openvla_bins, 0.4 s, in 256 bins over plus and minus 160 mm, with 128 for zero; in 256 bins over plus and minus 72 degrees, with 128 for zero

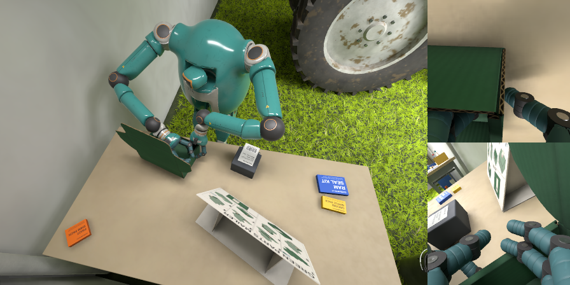R -115 73 906, 74 67 -3, -67 74 -3, 14, tips 0 -18 145, 12 17 146, -12 9 145. L -96 64 996, -23 75 62, 87 44 -21, 8, tips 0 13 144, 12 -12 145, -12 -11 145. Base. Camera 898, 0 -56 -83

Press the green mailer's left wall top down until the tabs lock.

128 128 128 128 128 128 72 128 128 128 128 128 128 128 138 127 128 128 128 128 128 128 10 128 127 127 128 126 128 128 126 128 128 128 128
